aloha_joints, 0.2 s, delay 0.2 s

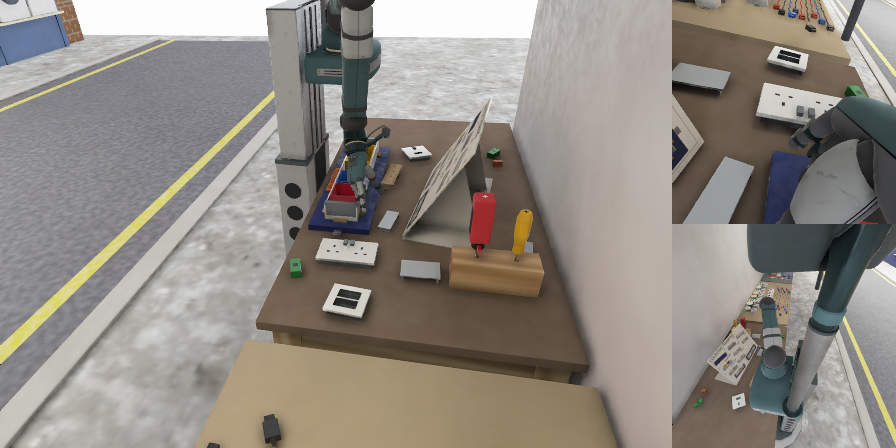R joints 70 67 134 -66 42, 224 -354 64, 46 -10 -88, -21 -98 0, 72, tips 15 -13 123, 15 105 124, 6 43 74. Torso joints 865. Base. Camera 432 -1421 688, -24 81 -54, 96 27 -3
[1.223, 1.175, 2.337, -1.160, 0.730, 0.75, 0.015, -0.013, 0.123, 0.015, 0.105, 0.124, 0.006, 0.043, 0.074, 0.865, 0.000, 0.000, 0.000]

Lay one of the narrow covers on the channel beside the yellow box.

[1.167, 1.210, 2.267, -1.125, 0.735, 0.75, 0.015, -0.013, 0.122, 0.016, 0.105, 0.124, 0.006, 0.044, 0.074, 0.865, 0.000, 0.000, 0.000]
